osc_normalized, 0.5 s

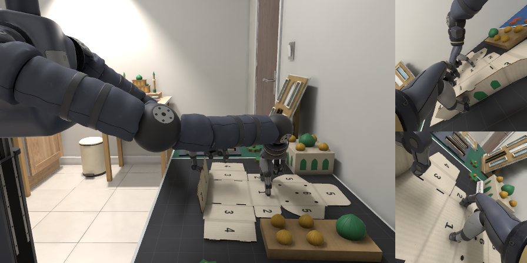R 657 22 16, 3 0 -100, 20 98 1, 83, tips 16 -2 124, 24 95 125, 6 97 125, -10 40 66, -22 39 59. L 500 40 71, 40 -8 -91, -89 18 -41, 40, tips 15 -9 115, 15 -84 116, 6 -44 75, -10 -40 66, -21 -39 60. Base. Camera 414 -756 378, 5 97 -24, 100 -6 -2

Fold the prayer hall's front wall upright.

[0.000, 0.000, 0.000, 0.000, 0.000, 0.000, -0.42, -0.002, 0.007, 0.003, 0.000, 0.000, 0.000, 0.006, -0.016, 0.003, 0.000, 0.000, 0.000, 0.000, 0.000, 0.000, 0.339, -0.051, -0.119, 0.076, 0.351, -0.005, 0.18, 0.000, 0.000, 0.000, 0.000, 0.000, 0.000, 0.000, 0.000, 0.000, 0.000, 0.000, 0.000, 0.000, 0.000, 0.000, 0.000, 0.000, 0.000]
